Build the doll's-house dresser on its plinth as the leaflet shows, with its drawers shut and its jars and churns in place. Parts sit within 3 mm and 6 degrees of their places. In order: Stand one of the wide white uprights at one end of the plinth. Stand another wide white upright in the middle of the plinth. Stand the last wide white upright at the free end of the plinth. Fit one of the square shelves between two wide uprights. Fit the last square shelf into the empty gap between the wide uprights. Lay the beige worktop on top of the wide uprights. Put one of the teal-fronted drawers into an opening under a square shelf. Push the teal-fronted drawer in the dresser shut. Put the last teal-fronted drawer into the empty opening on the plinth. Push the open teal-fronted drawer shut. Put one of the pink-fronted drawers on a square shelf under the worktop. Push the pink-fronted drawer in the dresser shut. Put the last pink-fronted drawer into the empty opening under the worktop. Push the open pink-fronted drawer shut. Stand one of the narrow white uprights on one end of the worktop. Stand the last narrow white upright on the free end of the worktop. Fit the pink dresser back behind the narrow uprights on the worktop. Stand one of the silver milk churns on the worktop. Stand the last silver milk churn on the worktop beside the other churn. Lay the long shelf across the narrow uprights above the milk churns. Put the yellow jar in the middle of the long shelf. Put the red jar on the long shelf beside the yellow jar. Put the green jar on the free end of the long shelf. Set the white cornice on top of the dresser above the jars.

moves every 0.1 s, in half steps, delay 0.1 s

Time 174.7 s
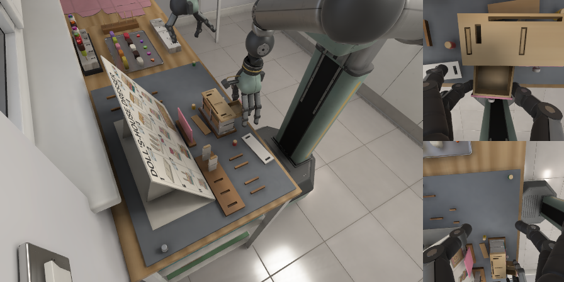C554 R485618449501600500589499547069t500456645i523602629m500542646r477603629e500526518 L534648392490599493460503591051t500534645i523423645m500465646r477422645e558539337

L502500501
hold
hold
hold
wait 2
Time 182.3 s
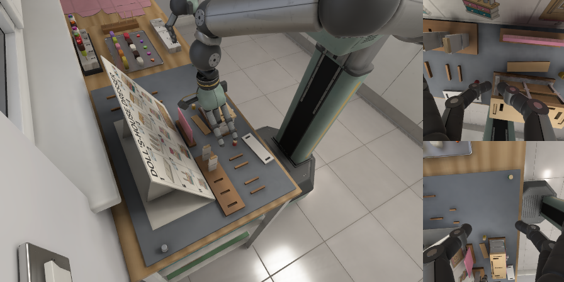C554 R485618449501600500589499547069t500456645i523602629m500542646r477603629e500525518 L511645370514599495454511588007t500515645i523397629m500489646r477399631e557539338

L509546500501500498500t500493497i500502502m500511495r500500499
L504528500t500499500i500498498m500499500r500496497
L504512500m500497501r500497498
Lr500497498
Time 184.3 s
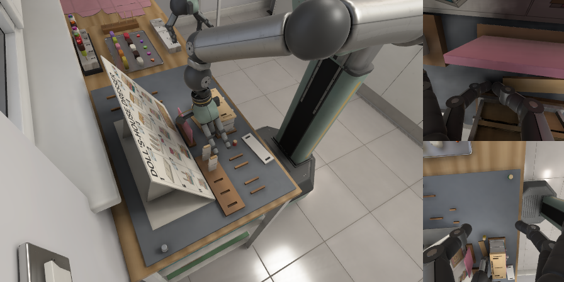C554 R485618449501600500588499547069t500456645i523602629m500542646r477603629e500525518 L508663376517599496454511588000t500507643i523399631m500490646r477400632e550552346

L486502522t500511504
L493502514t500511505
L498502508t500512505
Lt500513505
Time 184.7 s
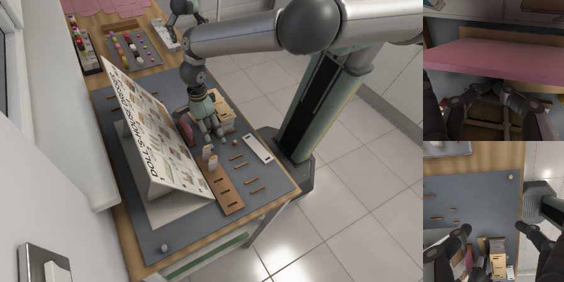C554 R485618449501600500588499547069t500456645i523602629m500542646r477603629e500525518 L504663380517599496454511588000t500508643i523399631m500490646r477400632e548553350

hold
Lt500514505
L498502508
L493500514t500515505
L487500520t500515505
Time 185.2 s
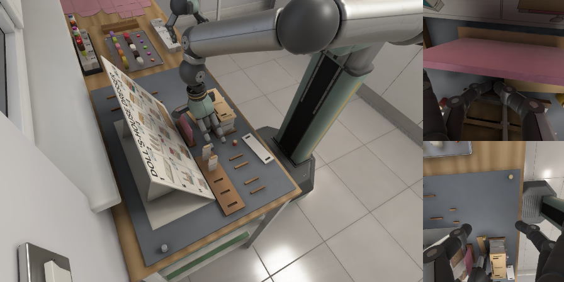C554 R485618449501600500588499547069t500456645i523602629m500542646r477603629e500525518 L504662380517599496454511588002t500510644i523399631m500490646r477400632e548553351

L485502524499500502500t500514504
L486504527
L486504527
L485504526501502503500
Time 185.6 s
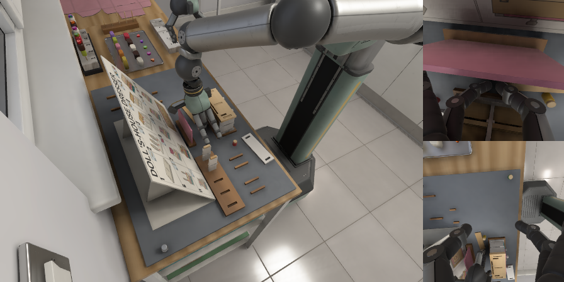C554 R485618449501600500589499547069t500456645i523602629m500542646r477603629e500525518 L500662385516599495453512588005t500513645i523399631m500490646r477400632e546554356

L485504524t500511503
L485504526498500504500
L485504526498500504500t500510503
L485504526498500504500
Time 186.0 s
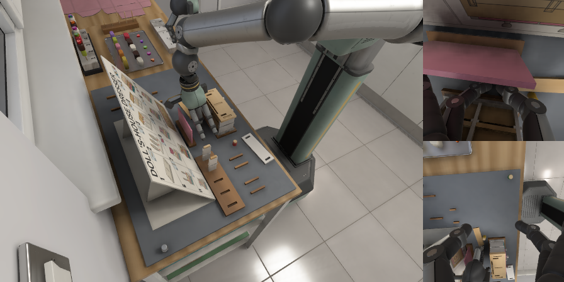C554 R485618449501600500588499547069t500456645i523602629m500542646r477603629e500525518 L497662389514599494454511588006t500513645i523399631m500490646r477400631e544555361

L487504525498500504500t500510503
L487504525497502505500t500509503
L488504523
L492504516t500508502
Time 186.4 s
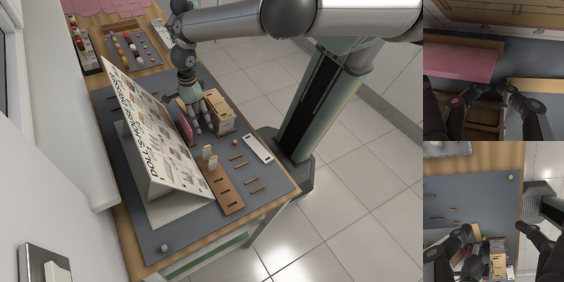C554 R485618449501600500588499547069t500456645i523602629m500542646r477603629e500525518 L493662394511599492454512588005t500513645i523399631m500490646r477400631e543555366

hold
hold
Lt500508503
L502500501t500511503m500498500
L505484498t500515502m500494500
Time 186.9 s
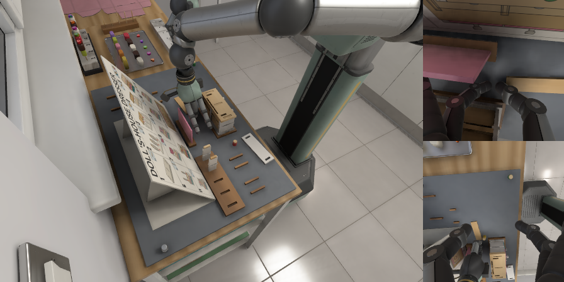C554 R485618449501600500589499547069t500456645i523602629m500542646r477603629e500525518 L492662395511599492454512588005t500512644i523399631m500490646r477400631e542556368

L508464493t500515502
L510446485t500505500
L512436477501500503500t500496499
L517436455t500493498
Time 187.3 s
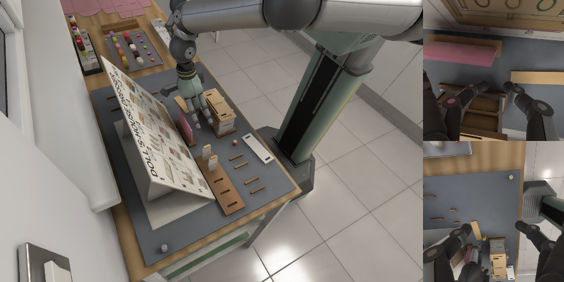C554 R484618449501600500589499547069t500456645i523602629m500542646r477603629e500525518 L493654393510599493454511588022t500525646i523399631m500484646r477400631e544551365

L521442428503500504500
L526446410504500505500
L530450401504500505500
L533456396503500504500t500499500
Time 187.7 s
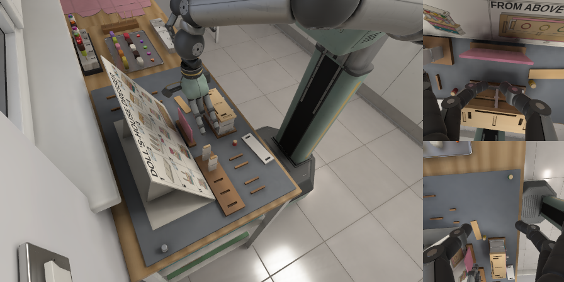C554 R485618449501600500588499547069t500456645i523602629m500542646r477603629e500525518 L498642377507600495454508588017t500519645i523399631m500484646r477400631e551541350

L538464396503500504500e559468425
L540472395504500505500
L540478395504500505500
L538486400502500505500
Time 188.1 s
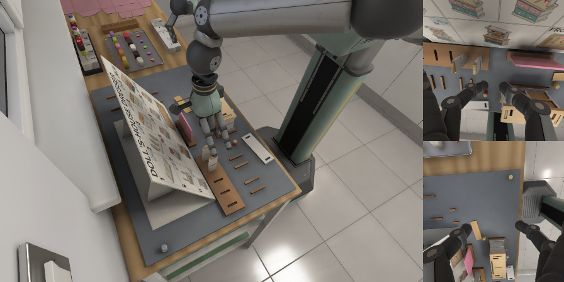C554 R485618449501600499588499547069t500456645i523602629m500542646r477603629e500526518 L505635355503600498453504588016t500518645i523399631m500484646r477400631e564534331

L533494414502500505500
L523504442
L512516472502500501500
L504514493
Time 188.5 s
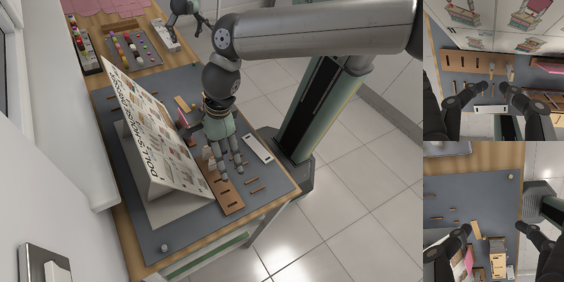C554 R485618449501600500588499547069t500456645i523602629m500542646r477603629e500526518 L511635339500600500453501589016t500518645i523399631m500484646r477400631e576533320

hold
hold
hold
hold
hold
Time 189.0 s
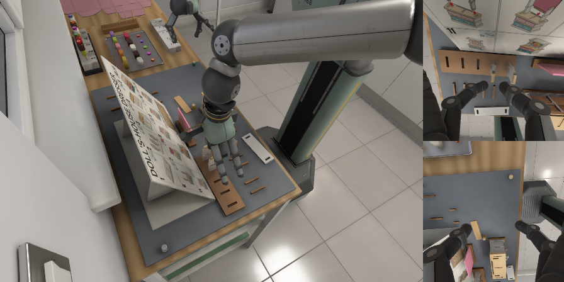C554 R485618449501600500588499547069t500456645i523602629m500542646r477603629e500526518 L511636339500600500453500589016t500518645i523399631m500484646r477400631e577534319

L503512499
L505526498
L505532498
L503532499
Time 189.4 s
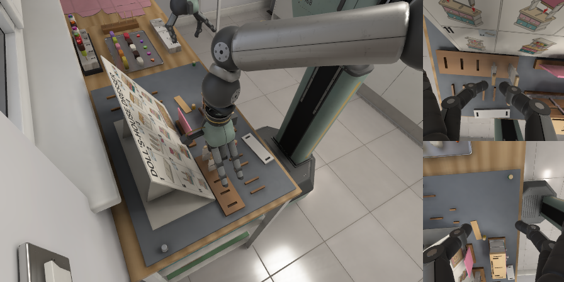C554 R485618449501600500588499547069t500456645i523602629m500542646r477603629e500526518 L512640338501600500453500589016t500518645i523399631m500484646r477400631e576536319

L502526501
L504518502
hold
L503500499
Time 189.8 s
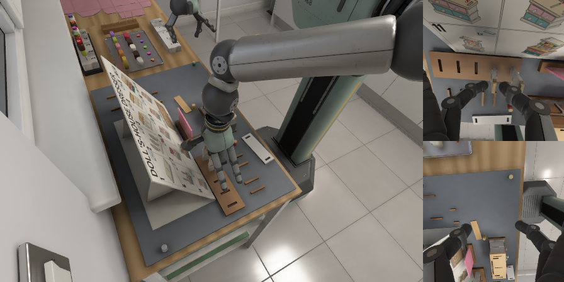C554 R485618449501600500588499547069t500456645i523602629m500542646r477603629e500526518 L512645339501600500454500589016t500518645i523399631m500484646r477400631e575539318

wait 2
Lt500498500m500501500r500498498
Lt500495500m500505500
hold
Lt500495500m500505500
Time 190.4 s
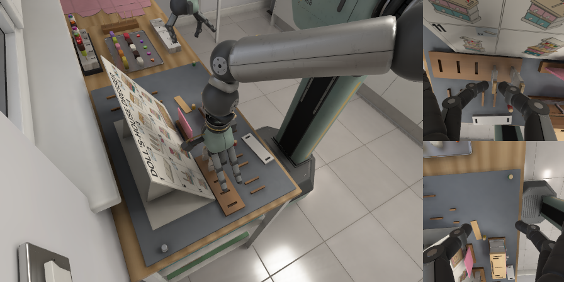C554 R485618449501600500589499547069t500456645i523602629m500542646r477603629e500526518 L512645338500600500453500589012t500516645i523399631m500486647r477400632e575539318

Lt500495500m500505500
Lt500495500m500505500
Lt500495500m500505500
Lt500498499i500499499m500504498
Lt500495497i500501501m500510495r500499499
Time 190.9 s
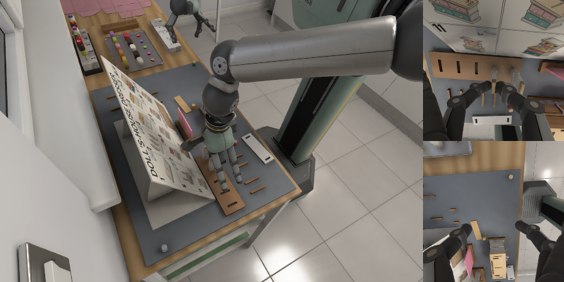C554 R485618449501600500589499547069t500456645i523602629m500542646r477603629e500526518 L512645338500600500453500589003t500511645i523399630m500490647r477400632e575539318

Lt500491495i500504504m500515492r500503502
L502500501t500490495i500507506m500516492r500506504
Li500508506r500506505
Lt500490496r500504503
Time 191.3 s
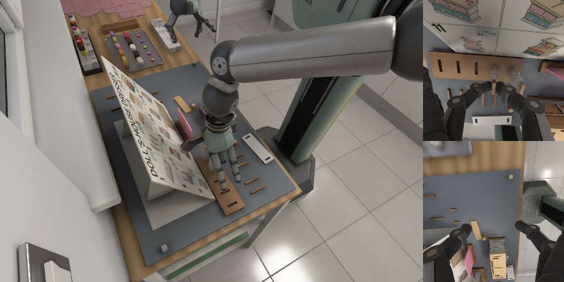C554 R485618449501600500589499547069t500456645i523602629m500542646r477603629e500526518 L512645338500600500453500589001t500510644i523404635m500492646r477407637e575539318

Li500506504
Li500506504r500502501
L503496499i500507504
L504482502
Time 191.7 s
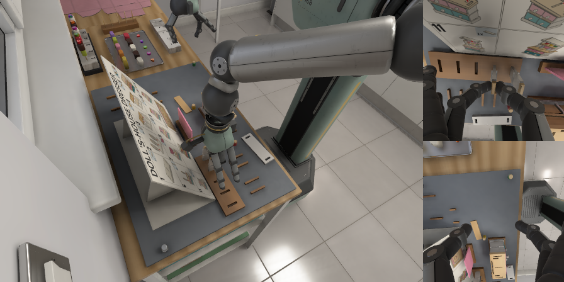C554 R485618449501600500588499547069t500456645i523602629m500542646r477603629e500526518 L512645338500600500453500589001t500510644i523411640m500492646r477411640e575539318

L509464505i500504502r500503502
L524448515i500504502r500504503
L540438527i500505502e527458496
L542434546r500501501
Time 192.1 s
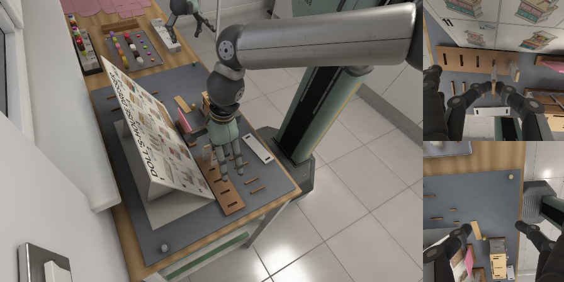C554 R485618449501600500589499547069t500456645i523602629m500542646r477603629e500526518 L515637341500600500453500588001t500510644i523417643m500492646r477413641e578535318

L532436564i500504502r500498498
L516446582
L501452595
L490458603
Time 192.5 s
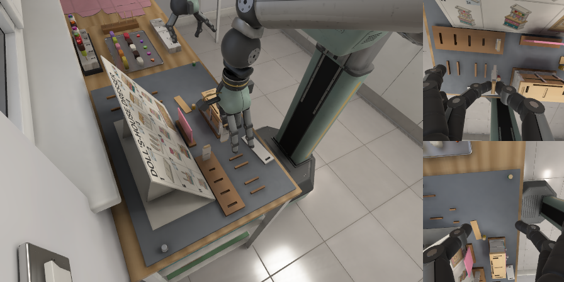C554 R485618449501600500589499547069t500456645i523602629m500542646r477603629e500526518 L520624356500600500453500588001t500510644i523421645m500492646r477416643e581527319

L487466604
L484476606
L479486606
L472498603e441498575
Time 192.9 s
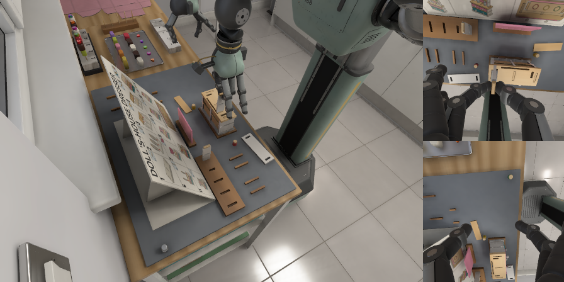C554 R485618449501600500589499547069t500456645i523602629m500542646r477603629e500526518 L516618378500600499453501588001t500510644i523422645m500492646r477417643e571523331

L470504599
L473508587
L478512574
L488518541
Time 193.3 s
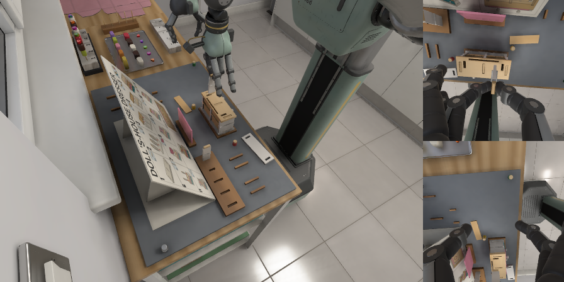C554 R484618449501600500589499547069t500456645i523602629m500542646r477603629e500525518 L509619399501600499453501588001t500510644i523422645m500492646r477417643e559523347

L495524518
L500518504
hold
hold
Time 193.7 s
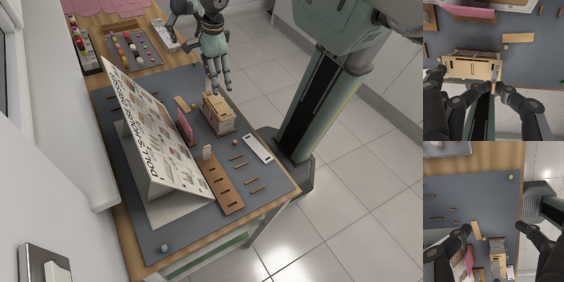C554 R485618449501600500588499547069t500456645i523602629m500542646r477603629e500525518 L508623403501600499453501588001t500510644i523422645m500492646r477417643e555526352

hold
L505502498496500500500
L506508496492500498500
L505510498
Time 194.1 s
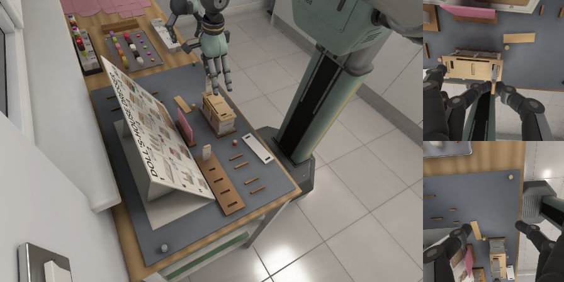C554 R485618449501600500589499547069t500456645i523602629m500542646r477603629e500525518 L508624403501600497453503588001t500510644i523422645m500492646r477417643e555526352

L502508501
L503508499
L504510497
hold
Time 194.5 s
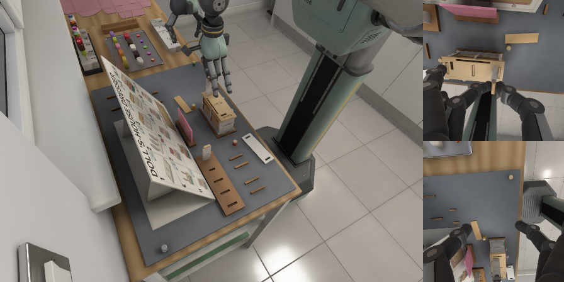C554 R485618449501600500589499547069t500456645i523602629m500542646r477603629e500525518 L508626403501600496453504588001t500510644i523422645m500492646r477417643e553527354

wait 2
Lt500493497i500501500m500511495r500496497
Lt500497499i500501500m500504499r500498499
Lt500501500i500499500m500499500r500499500
Li500499500
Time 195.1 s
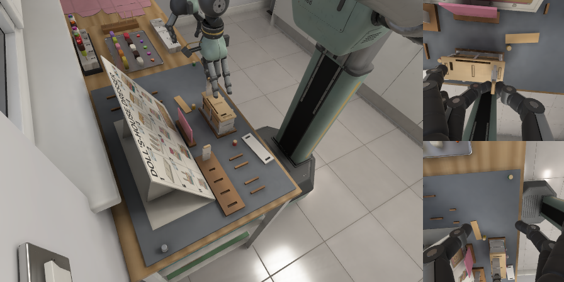C554 R485618449501600500588499547069t500456645i523602629m500542646r477603629e500525518 L508627403501600496453504588002t500510645i523423645m500491646r477417644e553528354

Lt500501500
Lt500501500m500500499
Lt500504500i500496498m500497500r500497498
Lt500507500i500489494m500494500r500492495
Li500486492r500487491
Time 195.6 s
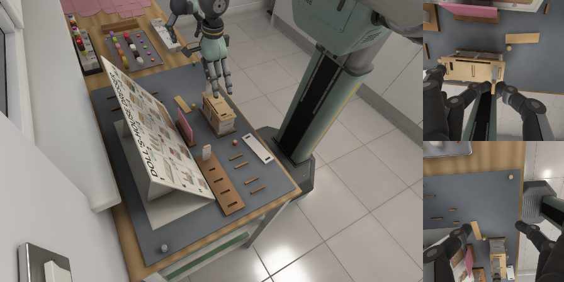C554 R485618449501600500589499547069t500456645i523602629m500542646r477603629e500525518 L508627403501600496453504588007t500513645i523420644m500489646r477415643e553528354

Lt500504500i500487492r500487491
L503496499t500501500i500488492r500491493
L503480499i500490492r500493494
L503460499i500492493r500495495
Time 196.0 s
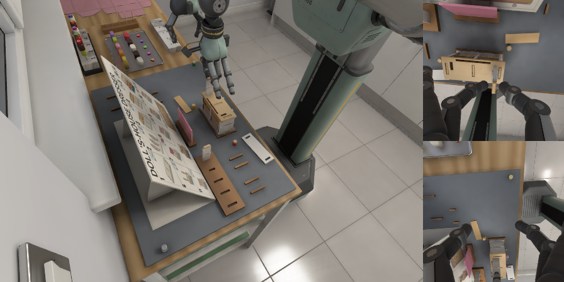C554 R485618449501600500589499547069t500456645i523602629m500542646r477603629e500525518 L508626403501600496453504588016t500518645i523404635m500484646r477402633e553528354

L503454499e514464512
L504460493e518458514
L503482472r500498499e515476492
L501506445e514498469
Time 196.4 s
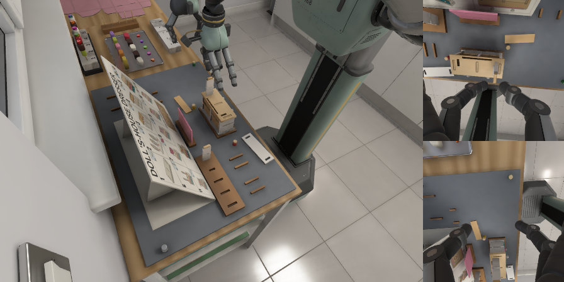C554 R485618449501600500588499547069t500456645i523602629m500542646r477603629e500526518 L508618402501600496453504588016t500518645i523398630m500484646r477398630e557521355

L499522419502500501500
L497528397502500501500
L499530387502500501500e526530428
L500530390502500501500e525532434
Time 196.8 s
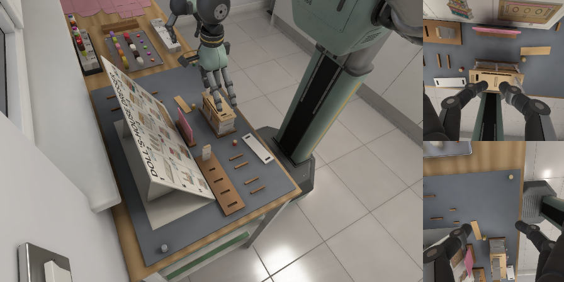C554 R484618449501600500588499547069t500456645i523602629m500542646r477603629e500526518 L507623383501600497453503588016t500518645i523398629m500484646r477397629e561521345

L500530390502500501500e527524442
L499530392502500501500e527520451
L499530396502500501500e525520459
L499526410502500501500
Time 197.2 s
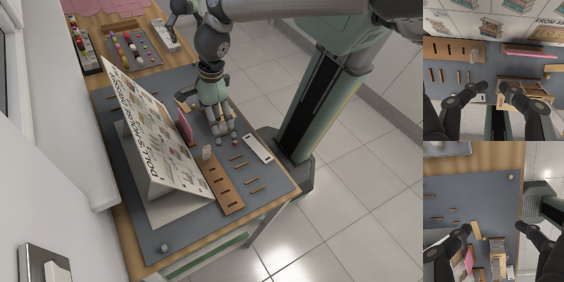C554 R485618449501600500589499547069t500456645i523602629m500542646r477603629e500525518 L507630359501600499453502589016t500518645i523398629m500484646r477397629e567527331

L500526439
L502526470
L503518490
hold
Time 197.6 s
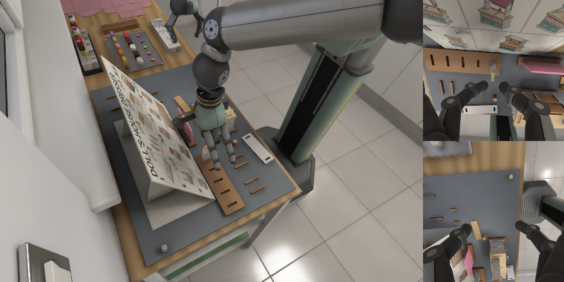C554 R485618449501600500589499547069t500456645i523602629m500542646r477603629e500526518 L507636348501600500454501589016t500518645i523398629m500484646r477397629e570531326

hold
hold
L503512499
L504526497
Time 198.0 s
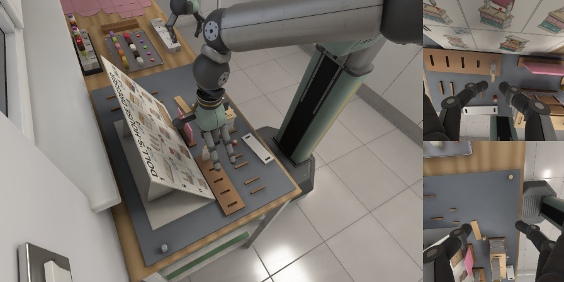C554 R485618449501600500588499547069t500456645i523602629m500542646r477603629e500526518 L506636348501600499454501589016t500518645i523398629m500484646r477397629e570531326

L504532497
L503530499
L504524502
L504518500
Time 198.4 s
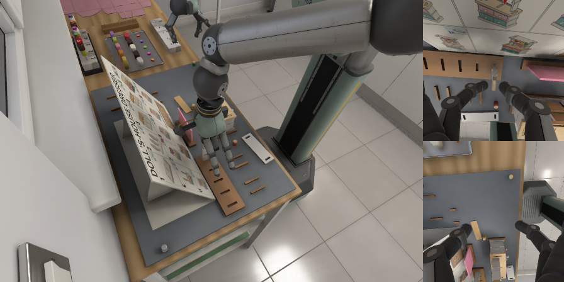C554 R485618449501600500588499547069t500456645i523602629m500542646r477603629e500526518 L507643348501600500454501589016t500518645i523398629m500484646r477397629e569535326

L503508499
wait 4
Lt500497500m500503500
Lt500495500m500504500
Lm500504500
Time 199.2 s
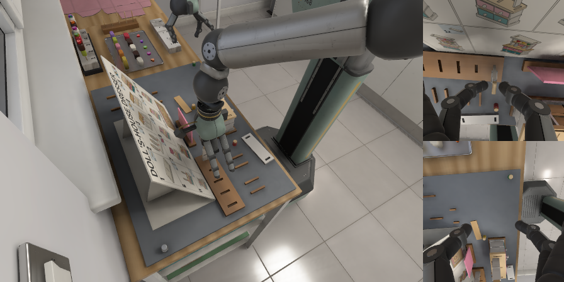C554 R485618449501600500589499547069t500456645i523602629m500542646r477603629e500526518 L507645348501600499454501589016t500517645i523398629m500484646r477397629e568536325

Lt500495500m500505500
Lt500495500m500505500
Lt500495500m500505500
Lt500495500m500505500
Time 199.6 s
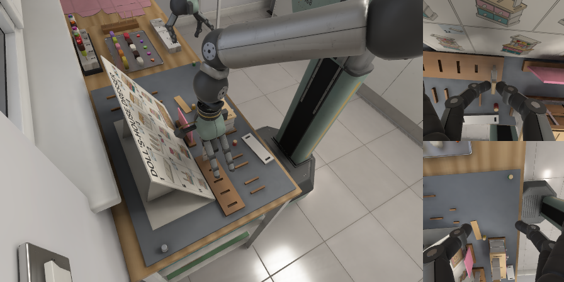C554 R485618449501600500589499547069t500456645i523602629m500542646r477603629e500526518 L507645348501600499454501589005t500512645i523398629m500489647r477397629e568536325

Lt500498499m500504498
Lt500494497i500503503m500511495r500503503
Lt500491495i500506505m500516492r500506505
Lt500490495i500506505r500506505
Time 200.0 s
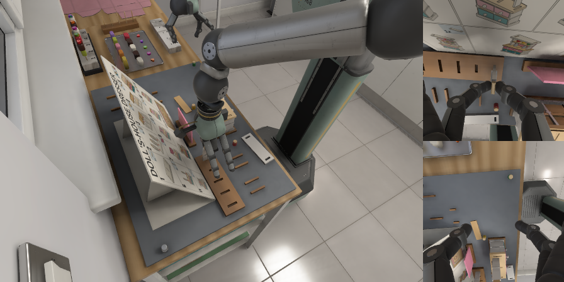C554 R485618449501600500588499547069t500456645i523602629m500542646r477603629e500526518 L507645348501600499454501589002t500510645i523399630m500491647r477398630e568536325

Lt500489495i500506505m500516492r500506505
Li500506505r500506505
Lt500490496i500507505r500506505
Li500507505r500506505
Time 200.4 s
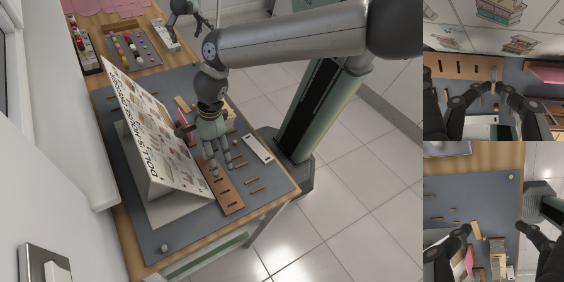C554 R485618449501600500588499547069t500456645i523602629m500542646r477603629e500526518 L507645348501600499454501589001t500510645i523406636m500491646r477405636e568536325

L502490501i500507504
L503472504i500507504r500503502
L510452516
L516436535i500506503
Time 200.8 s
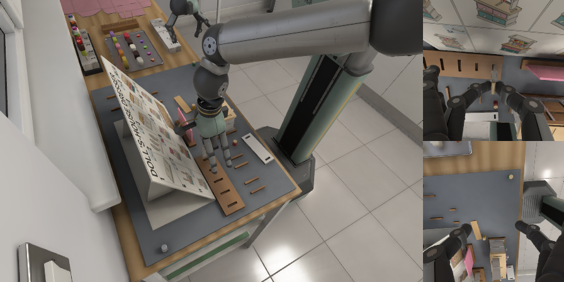C554 R484618449501600500588499547069t500456645i523602629m500542646r477603629e500526518 L507641348501600499454501589001t500510645i523414641m500491646r477412641e569535325

L523426552
L526418563i500504502
L533422571i500504502
L538436580
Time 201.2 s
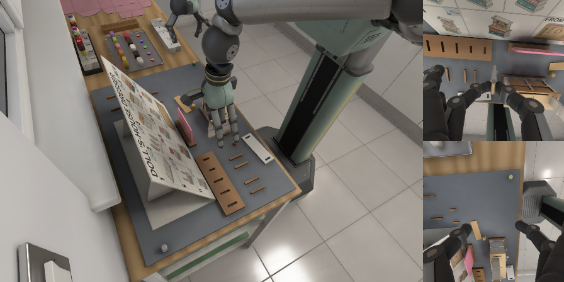C554 R485618449501600500589499547069t500456645i523602629m500542646r477603629e500526518 L511625360500600499453501589001t500510645i523419644m500491646r477413641e572526327

L537462582e494472524
L534490578
L527512561
L517526533
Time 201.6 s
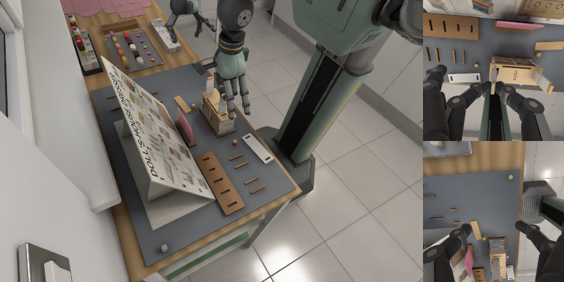C554 R485618449501600500588499547069t500456645i523602629m500542646r477603629e500525518 L519619377500600499453501589001t500510645i523422645m500491646r477413641e572520332

L507524513
L504512502
hold
hold
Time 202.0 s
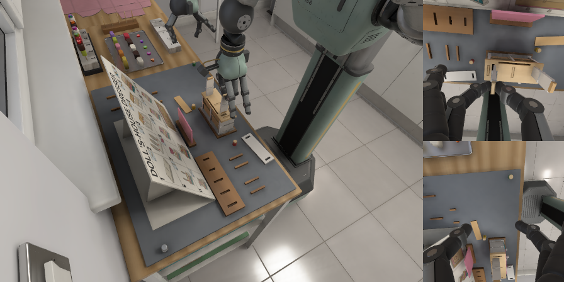C554 R484618449501600500588499547069t500456645i523602629m500542646r477603629e500526518 L520623380501600499453501589001t500510645i523422645m500491646r477413641e569522333

hold
L504506500496500500500
L504510500494500499500
L504510500
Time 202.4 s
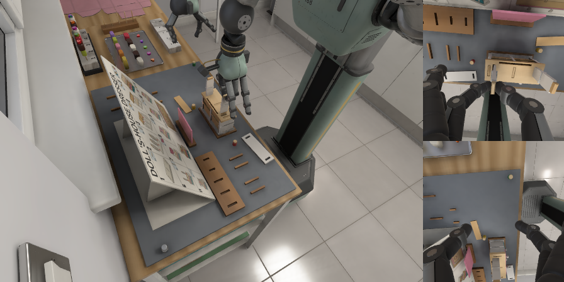C554 R485618449501600500589499547069t500456645i523602629m500542646r477603629e500526518 L520624380501600497454503588001t500510645i523422645m500491646r477413641e568522333

L503508499498500499500
L503510499
L503510499
L503506499
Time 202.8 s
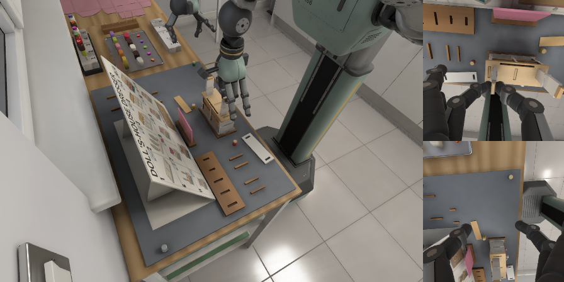C554 R485618449501600500589499547069t500456645i523602629m500542646r477603629e500526518 L520627380502600496454504588001t500510645i523422645m500491646r477413641e567523335

hold
hold
R503498477t500503500m500496500 Lt500495498m500508497r500499499
R506496449t500507500m500493500 Lt500501500m500501500r500499500
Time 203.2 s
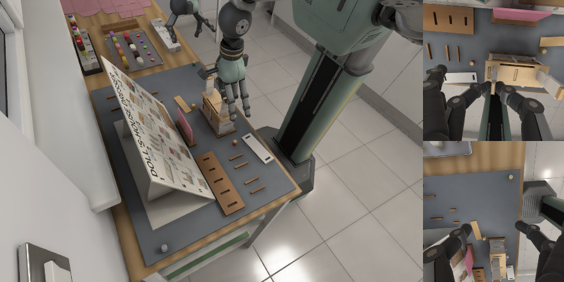C554 R485618449501600500589499546069t500456645i523602629m500542646r477603629e500526518 L520627380502600496454504588001t500510645i523422645m500491646r477413641e566524335

R508494419501500498500t500510500m500489500 Lm500499500
R508494396t500512500m500488500 Lt500501500r500499499
R508494387501500498500t500512500m500488500e488486384 Lt500501500m500499500
R508494387502500496500t500512500m500488500 Lt500501500
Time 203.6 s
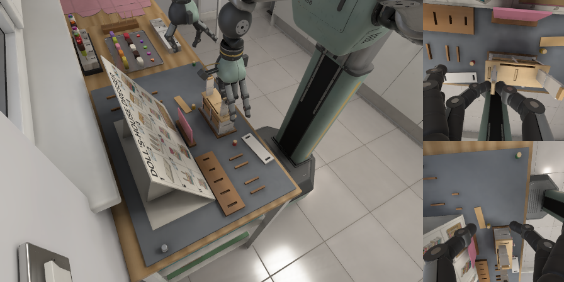C554 R486617430502600500589498546049t500465645i523602629m500531646r477603629e496524502 L520627380502600496454504588004t500511645i523422645m500489647r477414641e566524335

R508492387t500512500m500488500 Lt500506500i500498499m500495500r500498499
R508496387501500498500t500512499m500490500 L504496502t500507500i500487493m500494500r500492495
R506500388502500496500t500504499i500500501m500496499r500499501 L502480501t500505500i500482489m500495500r500488492
R503506389502502496500t500501500i500501500m500500501r500501500 L503462499i500482488m500498500r500489491
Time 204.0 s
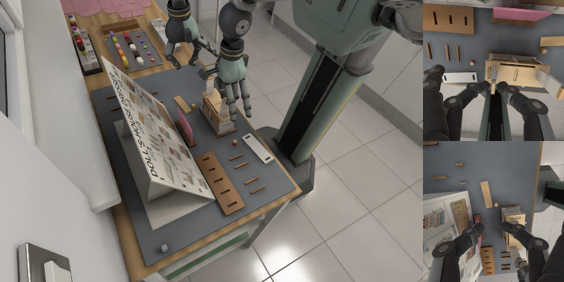C554 R487616405505600502588495546023t500478645i523602629m500519646r477603629e497523477 L520627380502600496454504588013t500516645i523416642m500485647r477409639e566524335

R504520392502502496500t500502500m500498500 L503452499499498502500i500488491r500492493
R503538403502500496500t500502500m500498500r500499500 L506458496500494500500i500492493r500493494
R503562420t500506498i500498502m500491497r500497502 L514474478502478501500i500495496r500493494
R503576437498500499500t500502500i500500499m500498500r500500499 L525488456501460503500r500493494
